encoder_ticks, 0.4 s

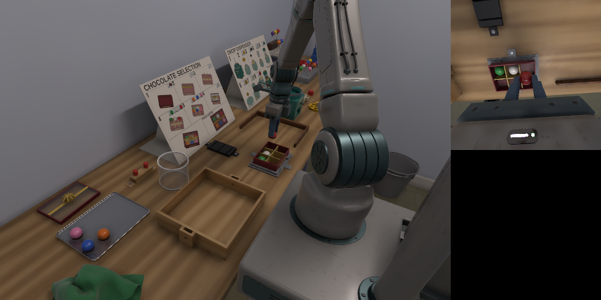R joints 52 36 -2 113 2 31 -56, 335 -374 104, 0 0 -100, 0 -100 0, 25. Torso joints 593. Base. Camera 50 521 636, 39 -73 -56, -86 -50 6
2638,2458,2024,3336,2075,2402,1414,25,593,0,0,2048

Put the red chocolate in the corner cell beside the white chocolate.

2646,2518,2027,3330,2075,2345,1409,23,593,0,0,2048
